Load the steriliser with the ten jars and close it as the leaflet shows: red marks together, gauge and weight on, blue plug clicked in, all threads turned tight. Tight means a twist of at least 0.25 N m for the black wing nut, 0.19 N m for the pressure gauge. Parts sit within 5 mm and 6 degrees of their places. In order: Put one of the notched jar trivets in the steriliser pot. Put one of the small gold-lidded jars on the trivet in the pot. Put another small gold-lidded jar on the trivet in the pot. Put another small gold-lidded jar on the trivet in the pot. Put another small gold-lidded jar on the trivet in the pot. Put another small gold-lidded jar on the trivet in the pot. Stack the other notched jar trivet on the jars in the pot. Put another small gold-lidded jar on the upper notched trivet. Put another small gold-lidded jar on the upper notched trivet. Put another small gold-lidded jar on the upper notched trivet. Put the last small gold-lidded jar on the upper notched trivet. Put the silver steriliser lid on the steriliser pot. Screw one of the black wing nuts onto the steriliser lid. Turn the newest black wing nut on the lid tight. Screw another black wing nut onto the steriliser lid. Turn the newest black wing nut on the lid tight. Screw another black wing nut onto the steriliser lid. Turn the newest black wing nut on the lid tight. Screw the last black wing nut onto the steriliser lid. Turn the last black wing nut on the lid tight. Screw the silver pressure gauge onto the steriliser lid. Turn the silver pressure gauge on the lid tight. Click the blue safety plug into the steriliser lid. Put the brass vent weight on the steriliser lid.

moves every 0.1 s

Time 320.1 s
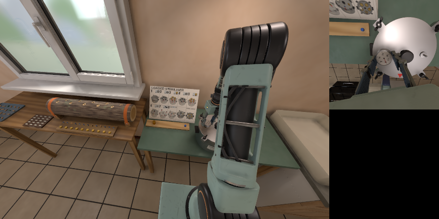C545 R568644365500600500600500508052e536515308

R500500502500555500500e481505507
R501500502500556500500
R501501502500555499500
R501501502500555499500
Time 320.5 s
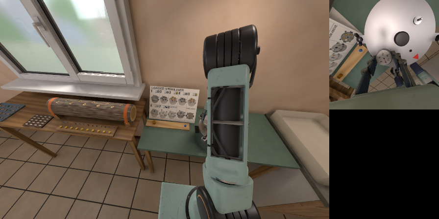C545 R568644365500600500572500430052e528518311

R501501501500555500500
R501501501500555499500
R501501501499555499500e479511508
R502501501499555500500
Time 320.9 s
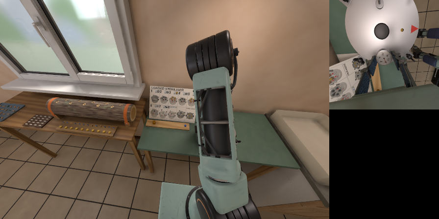C545 R568644365500600500496500400052e521521314

R502501501499555500500
R501501500499555499500
R501501500499555499500e478515510
R501501500499555500500
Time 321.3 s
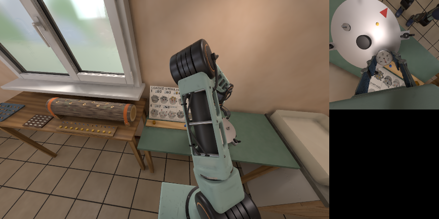C545 R568644365500600501423500436052e513526317

R501501500499555500500
R501501499499556500500
R501501499499555500500e483519509
R501501499499555501500
